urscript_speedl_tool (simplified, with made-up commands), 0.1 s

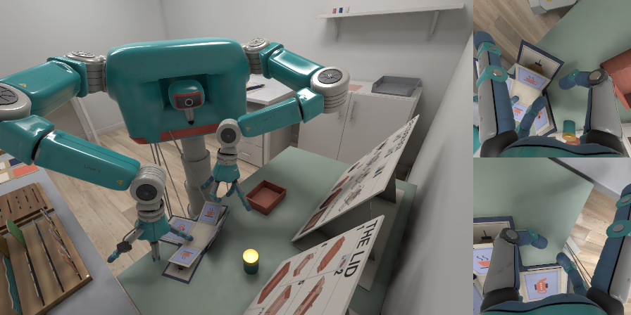R -243 492 357, -17 98 -8, -43 0 90, 22, tips 0 -17 111, 97 0 108, 0 18 111, -96 0 108. L -66 457 509, -15 97 -18, 58 23 78, 29, tips 0 21 111, 90 0 114, 0 -21 111, -94 0 110. Base. Camera 508, -3 52 85, 100 5 0

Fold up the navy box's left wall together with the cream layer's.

right: speedl(in_tool([0.000, 0.000, 0.000, 0.00, 0.00, 0.00]), a=5)
right: rq_move(211)
right: set_thumb([0.000, 0.000, 0.000])
right: set_index([0.000, 0.000, 0.000])
right: set_middle([0.000, 0.000, 0.000])
right: set_ring([0.000, 0.000, 0.000])
left: speedl(in_tool([0.095, 0.040, 0.038, -0.13, -0.20, -0.85]), a=5)
left: rq_move(198)
left: set_thumb([0.000, 0.000, 0.000])
left: set_index([0.000, 0.000, 0.000])
left: set_middle([0.000, 0.000, 0.000])
left: set_ring([0.000, 0.000, 0.000])
set_base([0.000, 0.000, 0.00])
